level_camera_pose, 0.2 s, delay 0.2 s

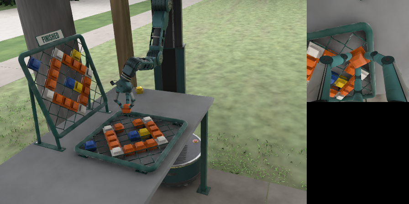R -204 701 1445, 0 100 1, 91 0 40, 38, tips 0 -27 152, 24 14 153, -24 14 151. Base. Camera 803, -3 43 90, 100 7 0
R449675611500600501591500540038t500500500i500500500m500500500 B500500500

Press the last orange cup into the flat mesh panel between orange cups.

R451675594500600500576500566023t500520492i473484483m525487487
